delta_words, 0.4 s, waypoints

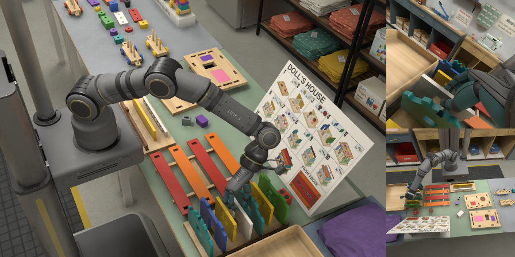R 130 998 711, 11 97 -22, -90 0 -44, 18, tips 12 24 105, 20 54 105, 5 54 105. Base. Camera 1103, 0 70 71, 100 0 0

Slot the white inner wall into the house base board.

R left 1 down 2 close 9t500506500i500495500m500495500 B500500500
